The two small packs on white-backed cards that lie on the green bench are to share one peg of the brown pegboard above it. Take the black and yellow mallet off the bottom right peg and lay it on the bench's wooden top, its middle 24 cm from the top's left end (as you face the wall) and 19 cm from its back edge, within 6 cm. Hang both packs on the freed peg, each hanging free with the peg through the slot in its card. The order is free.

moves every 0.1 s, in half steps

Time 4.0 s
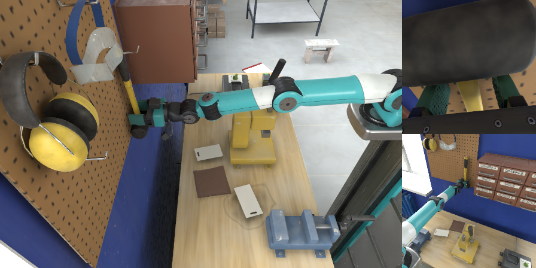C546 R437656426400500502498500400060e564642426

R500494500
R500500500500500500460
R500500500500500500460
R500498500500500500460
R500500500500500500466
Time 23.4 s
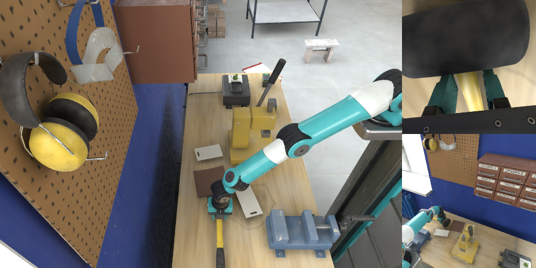C546 R511769387497600502600503498048e573673404

hold
hold
hold
R500476500
R500446500
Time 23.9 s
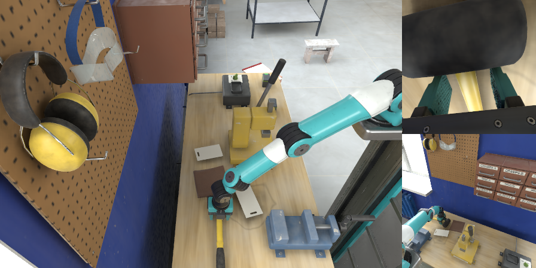C546 R511768387497600503600503498056e571669403

R502418502
R511406507500498500510
R534412524500490498500
R560436540498484496520
R579468554498480496500
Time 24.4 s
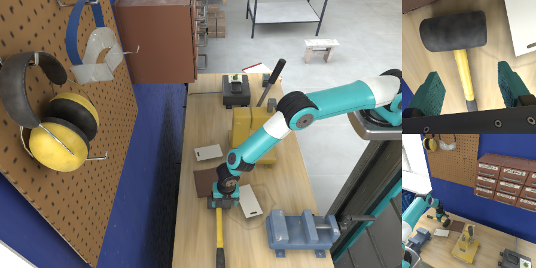C546 R518747392497600502600503504076e567636404

R587494559498478496511
R590516561498476496500
R585530557498478496503
R564556543500484498500
R539578528500488498500
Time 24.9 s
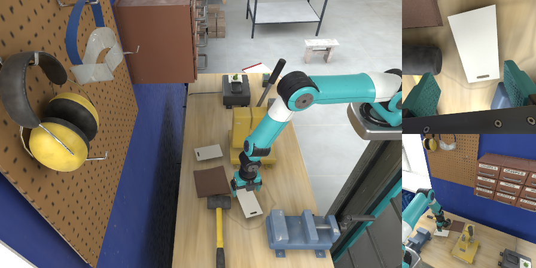C546 R539752406499600500597501523090e566629411

R521578514
R508560505
R500530500
hold
hold
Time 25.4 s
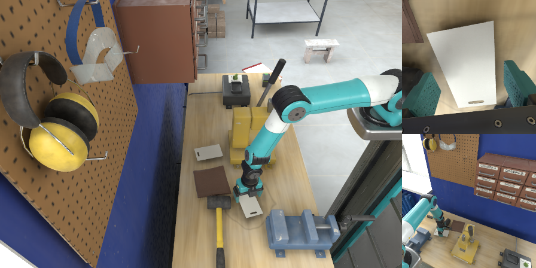C546 R542765408500600500597500526090e565640412

hold
R500500500
R500504500
R502510498
R502512498
R500512498
